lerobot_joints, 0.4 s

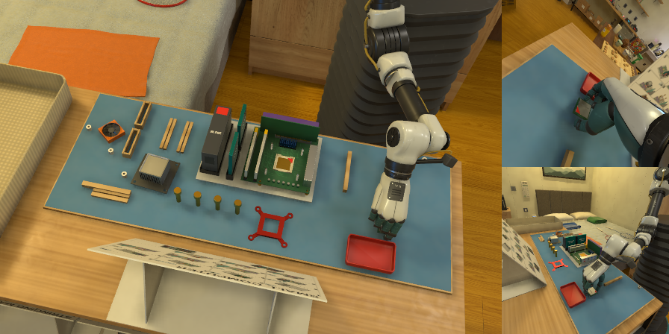R joints 24 -5 72 -20 -60 24, 583 -225 28, 2 -1 -100, 94 -33 2, 29, tips 15 16 125, 15 77 126, 6 44 75, -10 40 66, -22 39 60. Torso joints 454. Base. Camera 1094 -677 1113, -54 12 -83, 15 99 5
{"j1.pos": 23.7, "j2.pos": -5.1, "j3.pos": 71.9, "j4.pos": -19.7, "j5.pos": -59.9, "j6.pos": 24.3, "grip.pos": 30, "thumb_x.pos": 15.3, "thumb_y.pos": 16.4, "thumb_z.pos": 124.9, "index_x.pos": 15.0, "index_y.pos": 77.2, "index_z.pos": 125.8, "middle_x.pos": 6.2, "middle_y.pos": 43.7, "middle_z.pos": 74.5, "ring_x.pos": -10.1, "ring_y.pos": 40.2, "ring_z.pos": 66.4, "little_x.pos": -21.6, "little_y.pos": 38.8, "little_z.pos": 59.9, "t1.pos": 454.1, "forward.pos": 0.0, "left.pos": 0.0, "turn_left.pos": 0.0}

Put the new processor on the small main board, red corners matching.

{"j1.pos": 23.6, "j2.pos": -5.0, "j3.pos": 71.5, "j4.pos": -19.6, "j5.pos": -59.4, "j6.pos": 24.4, "grip.pos": 21, "thumb_x.pos": 15.3, "thumb_y.pos": 23.4, "thumb_z.pos": 124.8, "index_x.pos": 15.0, "index_y.pos": 71.2, "index_z.pos": 125.8, "middle_x.pos": 6.2, "middle_y.pos": 43.7, "middle_z.pos": 74.6, "ring_x.pos": -10.1, "ring_y.pos": 40.5, "ring_z.pos": 66.2, "little_x.pos": -21.2, "little_y.pos": 38.9, "little_z.pos": 59.4, "t1.pos": 454.1, "forward.pos": -0.1, "left.pos": 0.0, "turn_left.pos": 0.0}
